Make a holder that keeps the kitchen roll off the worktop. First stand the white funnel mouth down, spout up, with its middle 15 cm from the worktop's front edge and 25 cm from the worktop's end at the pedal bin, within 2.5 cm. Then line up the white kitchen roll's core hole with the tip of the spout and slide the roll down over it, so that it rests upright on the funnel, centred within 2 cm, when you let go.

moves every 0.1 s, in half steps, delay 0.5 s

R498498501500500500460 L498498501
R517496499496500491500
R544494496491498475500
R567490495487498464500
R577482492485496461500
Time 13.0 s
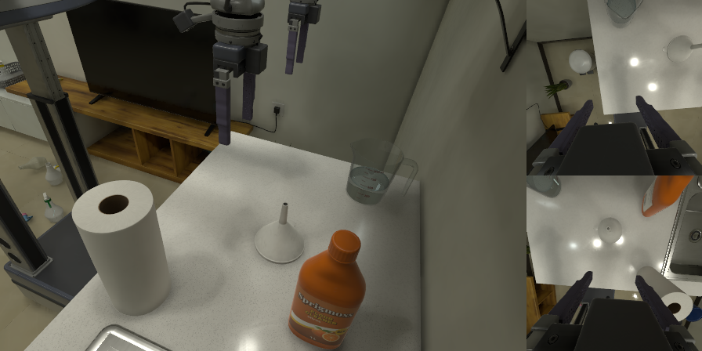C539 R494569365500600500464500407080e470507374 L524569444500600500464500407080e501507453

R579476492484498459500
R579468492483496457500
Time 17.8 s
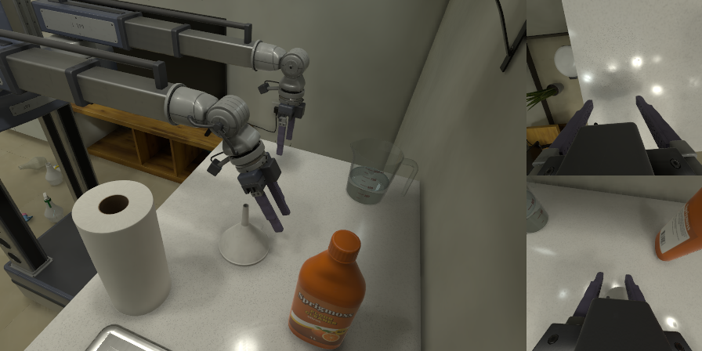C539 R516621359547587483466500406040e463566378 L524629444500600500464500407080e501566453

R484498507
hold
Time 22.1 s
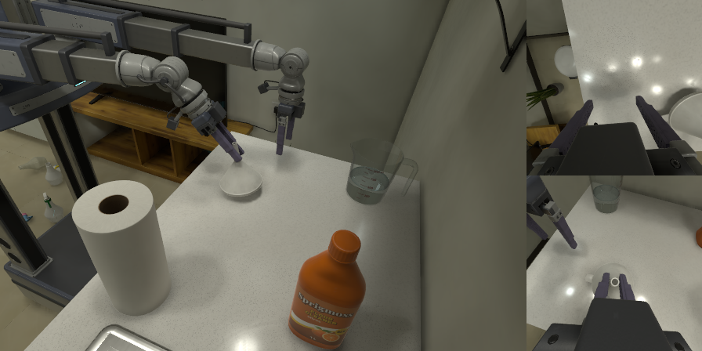C539 R495617409557582492487500401017e434566417 L524629444500600500464500407080e501566453

hold
hold
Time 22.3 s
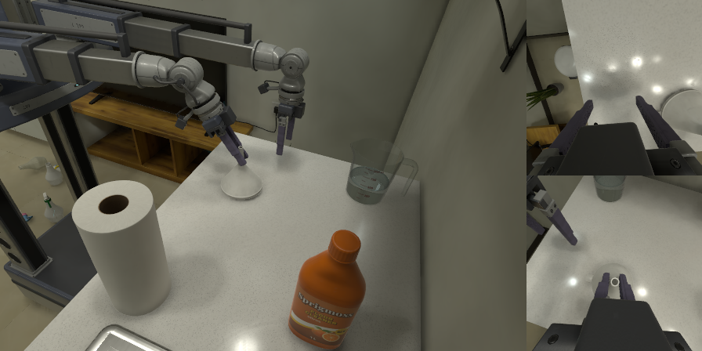C539 R497620410551586493488500401017e440566417 L524629444500600500464500407080e501566453

hold
hold
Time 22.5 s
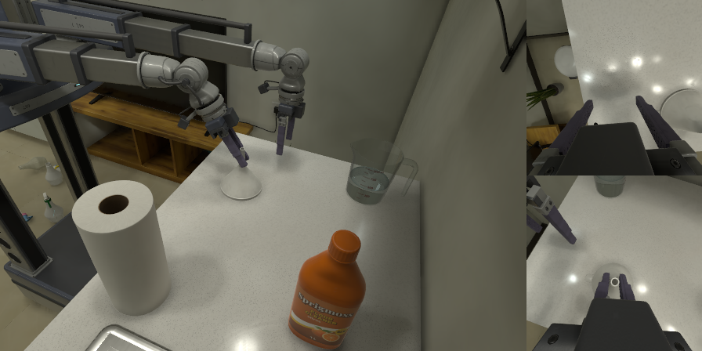C539 R497620410550587494488500401022e441566417 L524629444500600500464500407080e501566453

hold
hold
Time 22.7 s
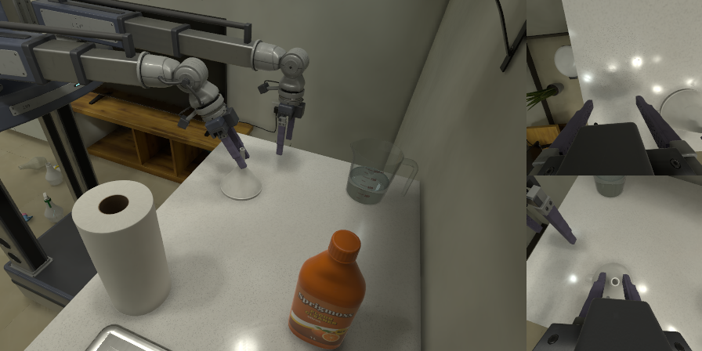C539 R497620410550587494488500401040e441566417 L524629444500600500464500407080e501566453

R497496499 L498494501
R497488499e500490500 L498486501e500490500
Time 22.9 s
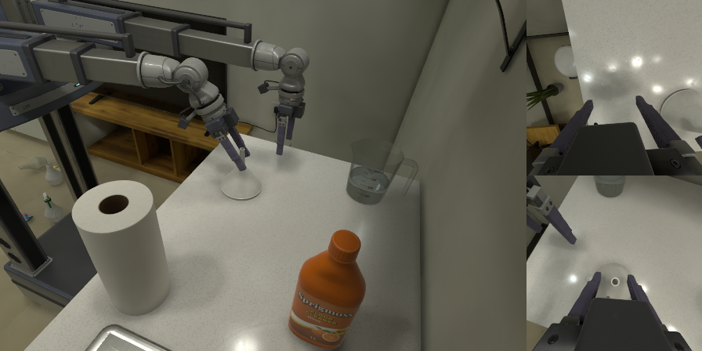C539 R497620410550586494488500401049e441566417 L524629444500600500464500407080e501566453

R497476499e500478500 L498474501e500478500
R500462500e502464499 L500462500e500464500
R500450500e498456501 L500450500e500456500
R500440500e496450500 L499438498e500450500
R498434501e492448501 L497432499e498448501
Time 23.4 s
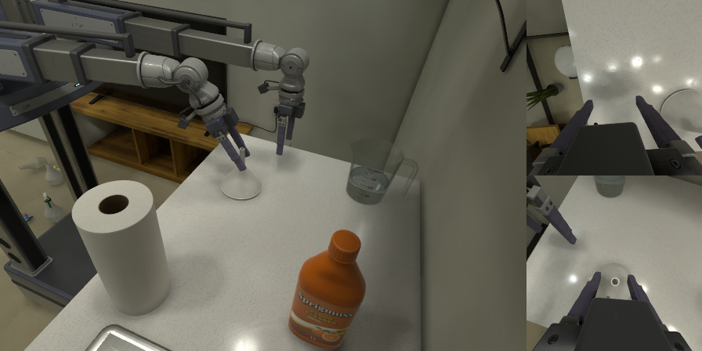C539 R497620410550586494488500401049e440565417 L524629444500600500464500407080e501565453

R498434501e492450501 L497432499e498450501
R498438501e496450500 L498434501e498450501
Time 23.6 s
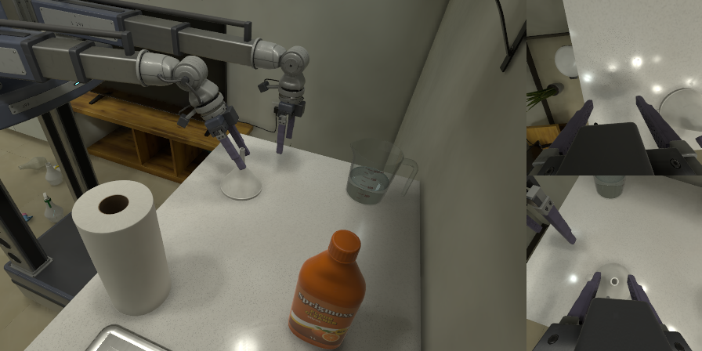C539 R497618410550586494488500401049e440563417 L524626444500600500464500407080e501563453

R498438501e498450501 L498432501e500450500
R498438501e500450500 L498432501e500450500
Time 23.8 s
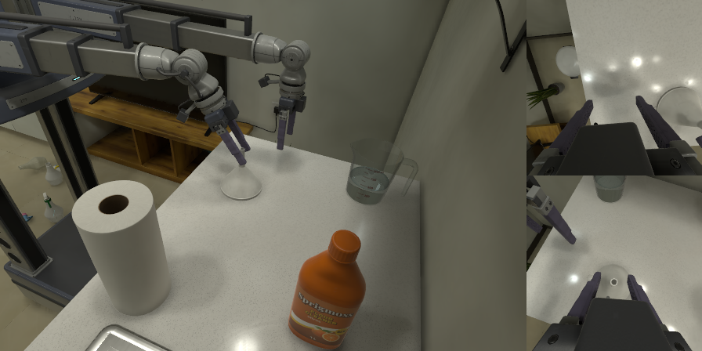C539 R497613410550586494488500401049e440558417 L524622444500600500464500407080e501558453

R498440501e500450500 L498434501e500450500
R498440501e502450499 L498436501e500450500
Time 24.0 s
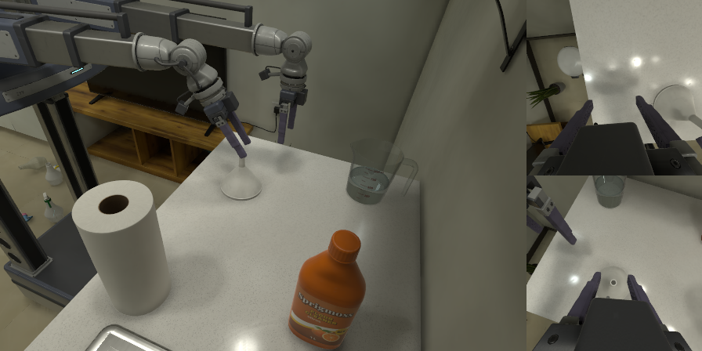C539 R497608410551586494488500401049e440553417 L524617444500600500464500407080e501553453

R498440501e500450500 L500434500e500450500
R497438499e497450499 L500432500e500450500
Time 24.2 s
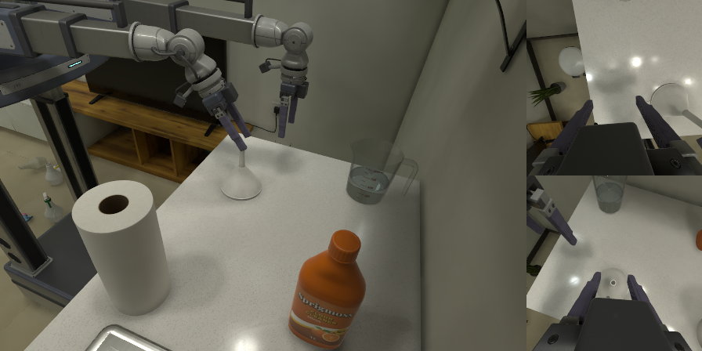C539 R497603410552585494488500401049e440548417 L524612444500600500464500407080e501548453

R499438498e497450499 L500432500e500450500
R499440498e500450500 L498434501e498450501
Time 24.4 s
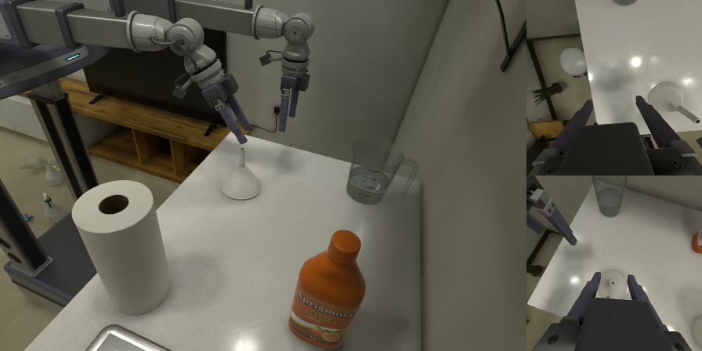C539 R497597410552585494488500401049e439543417 L524607444500600500464500407080e501543453

R498438501e500450500 L498432501e498450501
R498440501e500450500 L497434499e498450501
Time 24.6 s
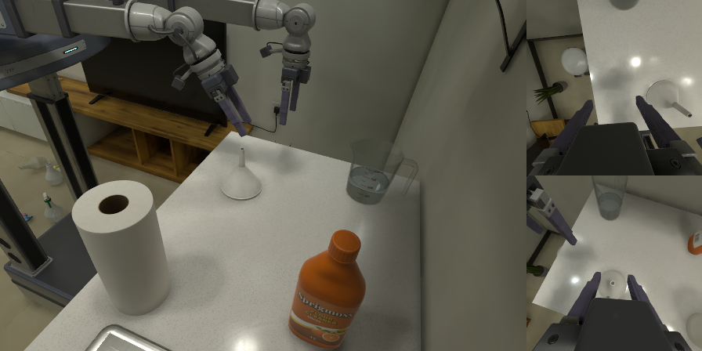C539 R497593410551586494488500401049e440538417 L524602444500600500464500407080e501538453

R498442501e502450499 L497438499e500450500
R498452501e508450499 L497446499e500450500
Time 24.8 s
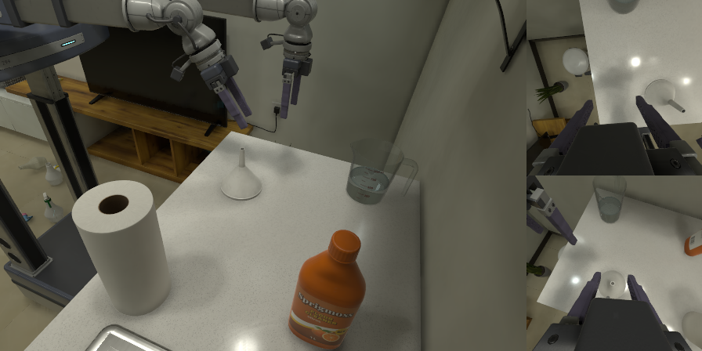C539 R497588410552585494488500401049e439533417 L524597444500600500464500407080e501533453

R498464501e508462499 L498460501e500462500
R500480500e504480500 L498478501e500480500
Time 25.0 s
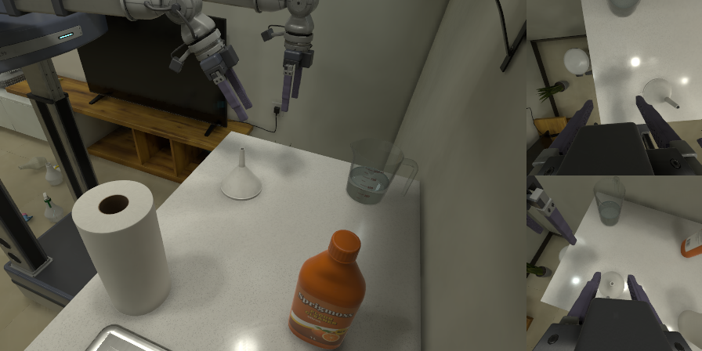C539 R497584410552585494488500401049e440530417 L524593444500600500464500407080e501530453

hold
L500498500
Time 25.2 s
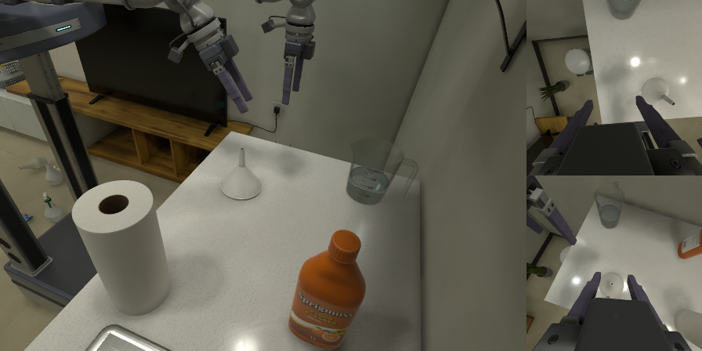C539 R497579410552585494488500401049e439525417 L524588444500600500464500407080e501525453

hold
hold
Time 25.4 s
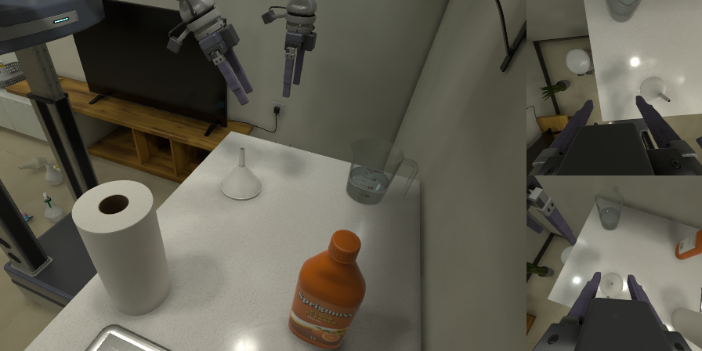C539 R497573410550586494488500401049e440518417 L524582444500600500464500407080e501518453

hold
R477504462501500506500
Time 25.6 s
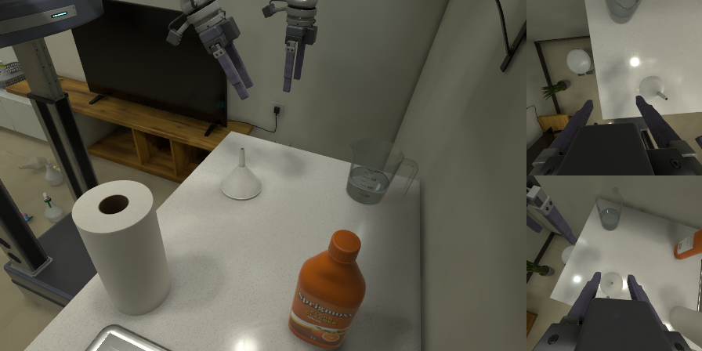C539 R497572410550586494488500401049e441518417 L524580444500600500464500407080e501518453

R456510425501500513500
R441516395504500518500
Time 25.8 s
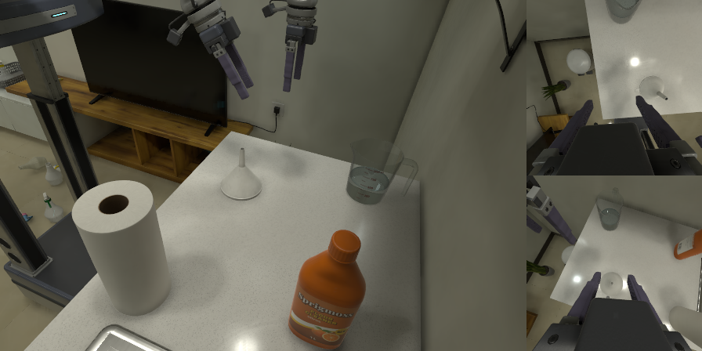C539 R497572410550586494488500401049e441518417 L524581444500600500464500407080e501518453

R438516387503500521500
R439514385503500521500
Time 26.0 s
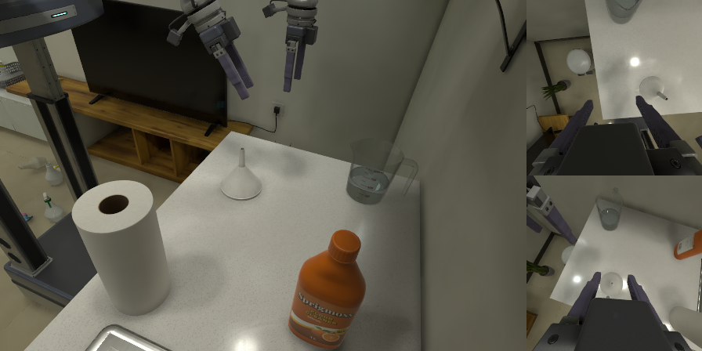C539 R497572410550586494488500401049e441518417 L524581444500600500464500407080e501518453

R440514387502500519500
R438512387502500519500
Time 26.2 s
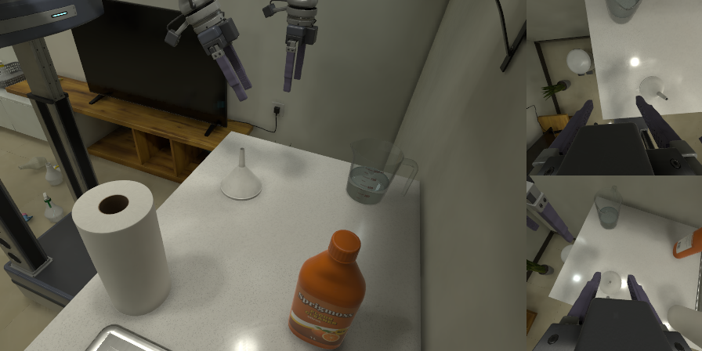C539 R493573404547588494488500401049e439518412 L525581444500600500464500407080e501518453

R438512387502500519500
R438510387502500519500
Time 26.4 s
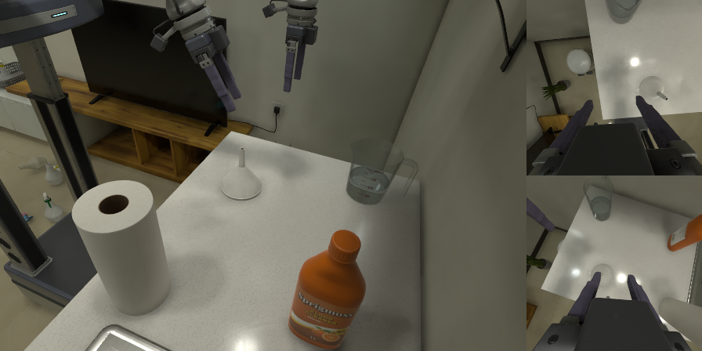C539 R488575393541591495488500401049e438518402 L524581444500600500464500407080e501518453

R437510386502500519500
R438508387502500519500
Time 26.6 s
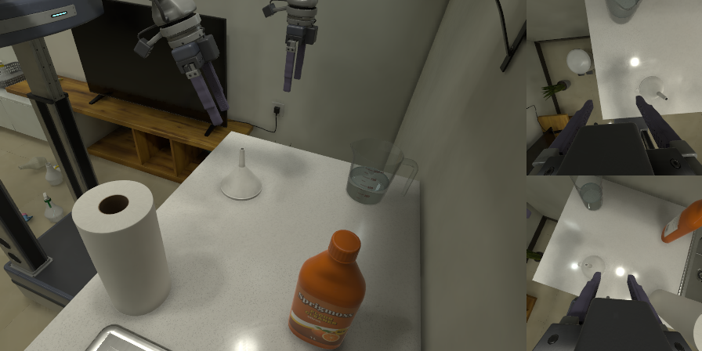C539 R484576385537593496488500401049e437518398 L524580444500600500464500407080e501518453

R438506387502500521500
R438506387501500522500
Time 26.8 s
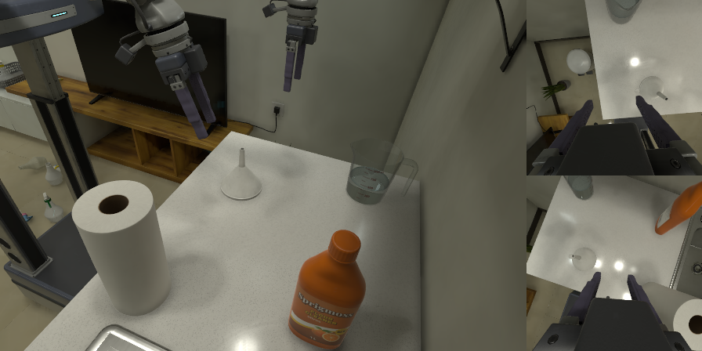C539 R476578372530595497488500401049e435518383 L524580444500600500464500407080e501518453

R438504387500502520500
R438502387502502519500
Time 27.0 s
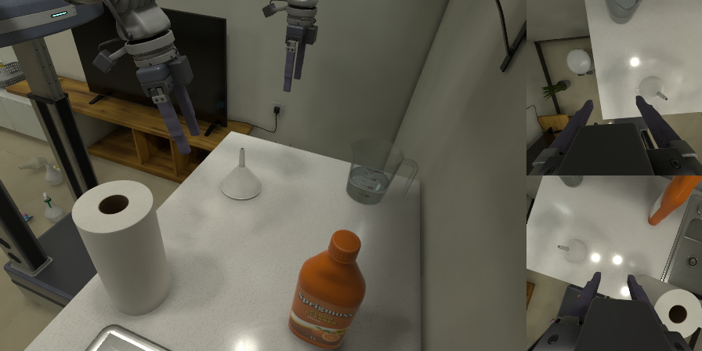C539 R471579361524597498488501401049e433518374 L524580444500600500464500407080e501518453

R440500393502500519500
R452500416500500515500
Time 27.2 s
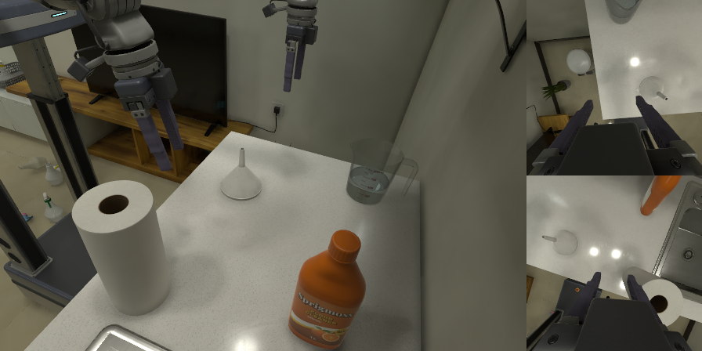C539 R465579350517598499488501401049e432518364 L524580444500600500464500407080e501518453

R471498447500500511500
R486498478
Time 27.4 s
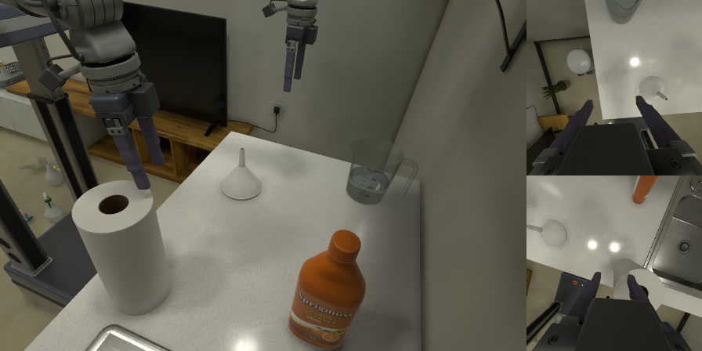C539 R459580339511599499488500401049e432518354 L524580444500600500464500407080e501518453

hold
hold
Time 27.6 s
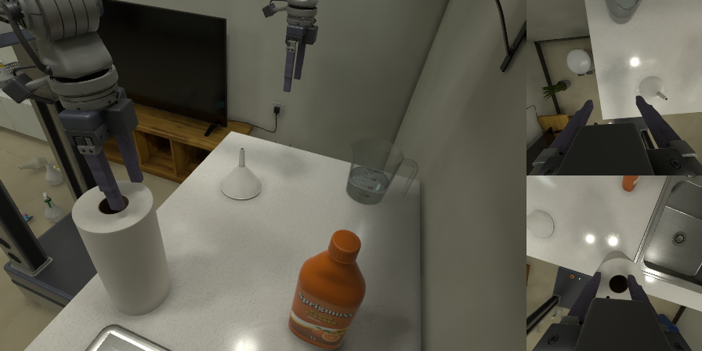C539 R453580328505600500488501401049e431518344 L524580444500600500464500407080e501518453

hold
hold
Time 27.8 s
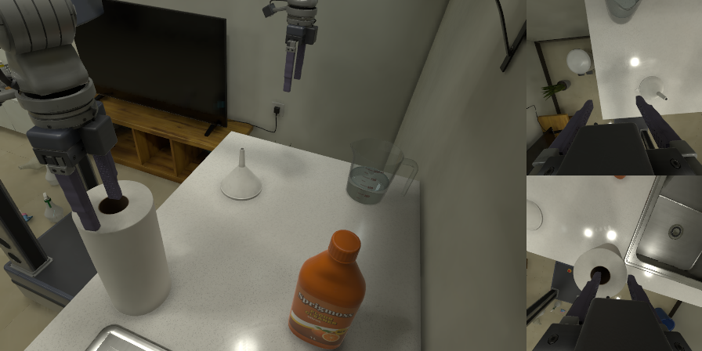C539 R450581322501600500488500401049e430518339 L524580444500600500464500407080e501518453

R498506501e498508501 L498506501e498508501
R498520501e498524501 L498520501e498524501
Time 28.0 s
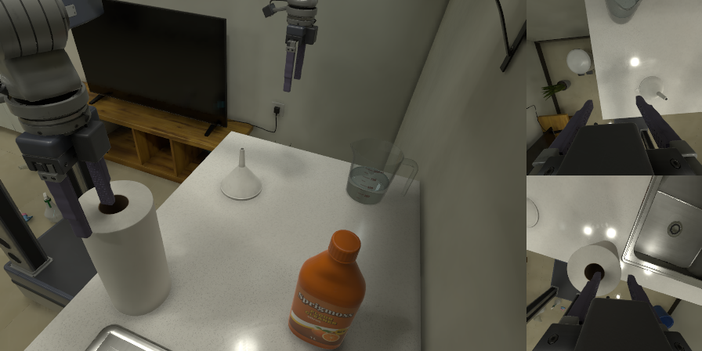C539 R449581321500600500488500401049e430518337 L524580444500600500464500407080e501518453

R498538501e500538500 L498538501e498538501
R498554501e500548500 L498554501e500548500
R498564501e500552500 L499564503e500552500
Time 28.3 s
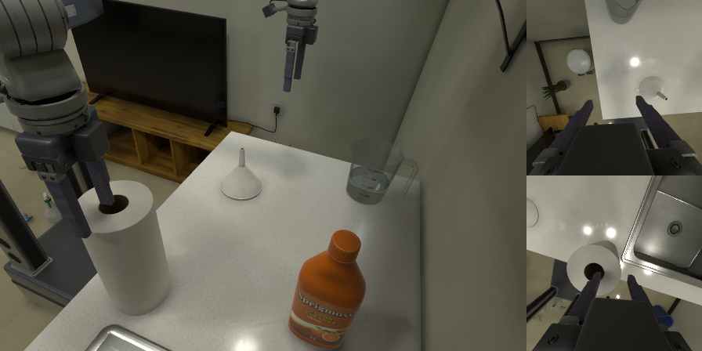C539 R449580321500600500488500401049e430518337 L524580444500600500464500407080e501518453

R498562501e500550500 L499562503e500550500
R499560503e500550500 L499560503e500550500
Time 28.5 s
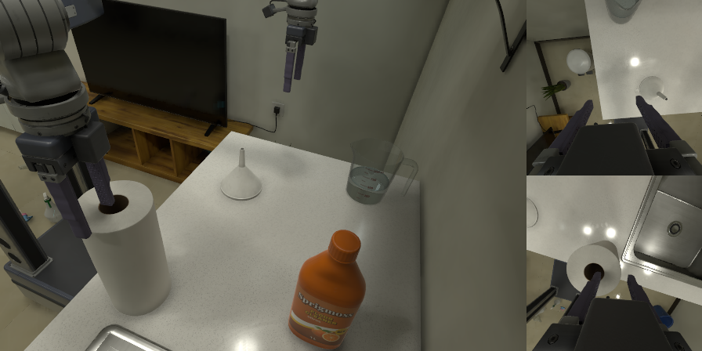C539 R449582321500600500488500401049e430519337 L524582444500600500464500407080e501519453

R501560502e500550500 L498560501e500550500
R501562502e500550500 L498562501e500550500
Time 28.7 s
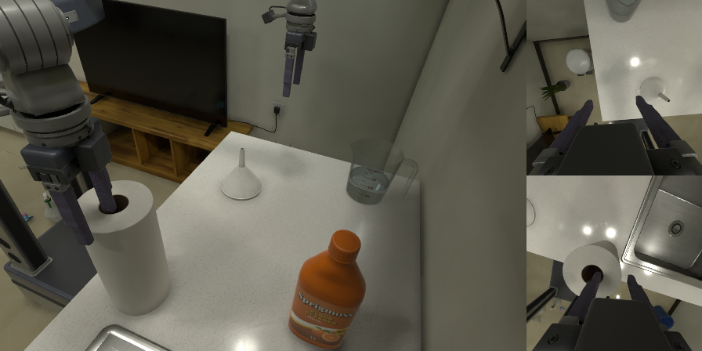C539 R449587321500600500488500401049e430524337 L524587444500600500464500407080e501524453

R498558501e500550500 L498558501e500550500
R498550501e498550501 L498550501e500550500
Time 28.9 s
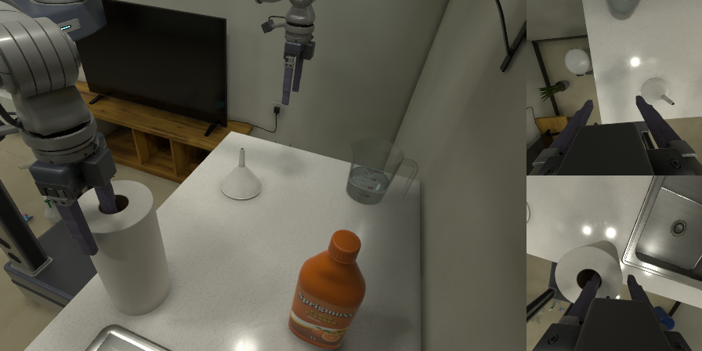C539 R449592321500600500488500401049e430529337 L524592444500600500464500407080e501529453

R498532501e498536501 L498534501e500536500
hold
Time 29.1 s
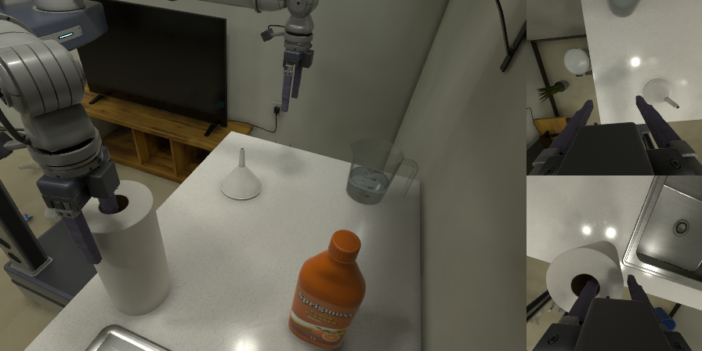C539 R449597321500600500488500401049e430534337 L524597444500600500464500407080e501534453

hold
hold
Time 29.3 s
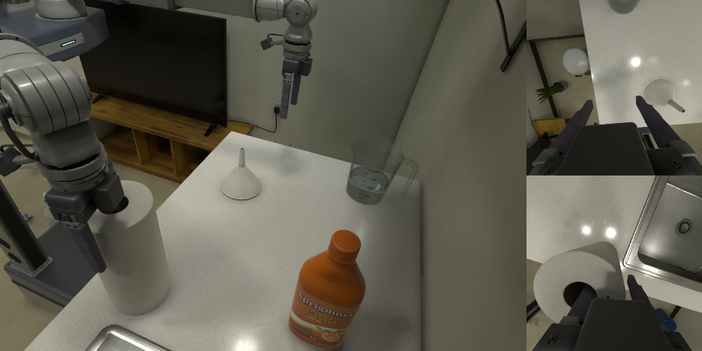C539 R450601321500600500488500401049e430536337 L524601444500600500464500407080e501536453

R498496501500500500497
R498498501500500500496
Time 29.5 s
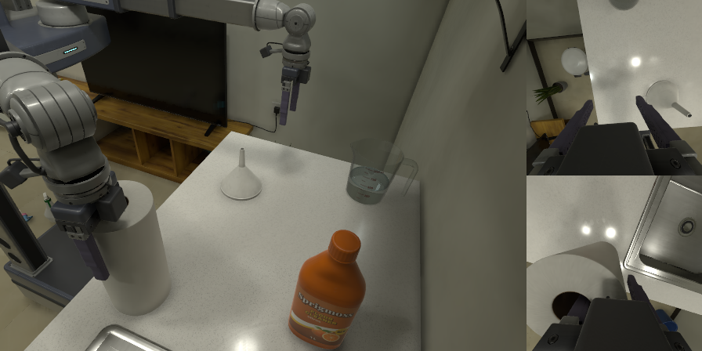C539 R449605321500600500488500401049e430541337 L524605444500600500464500407080e501541453

hold
R499498503500500500497
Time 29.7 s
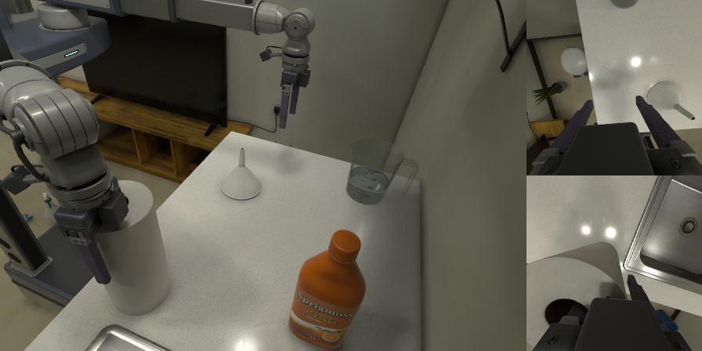C539 R449606321500600500488500401049e430543337 L524606444500600500464500407080e501543453

hold
R498498501500500500497
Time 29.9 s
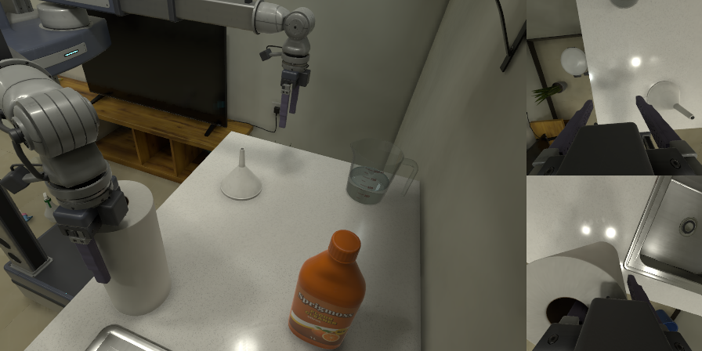C539 R449606321500600500488500401049e430543337 L524606444500600500464500407080e501543453

R498498501
R498498501500500500497
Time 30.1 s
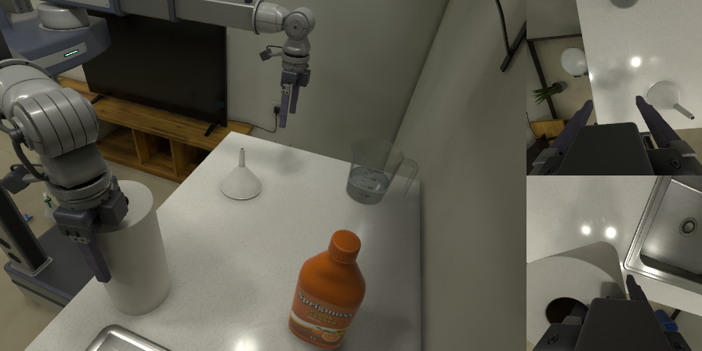C539 R449606321500600500488500401045e430543337 L524606444500600500464500407080e501543453

hold
R500498500500500500497
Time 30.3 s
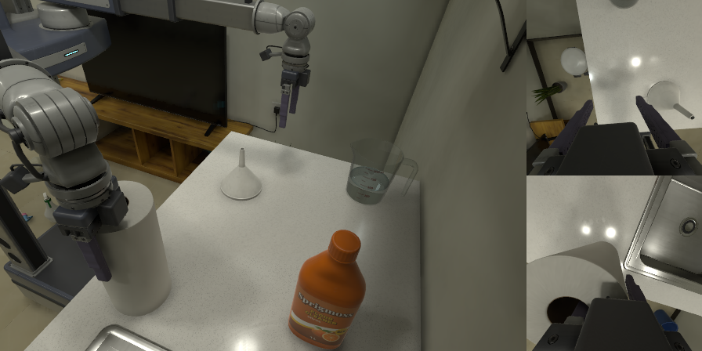C539 R449606321500600500488500401042e430543337 L524606444500600500464500407080e501543453

hold
hold
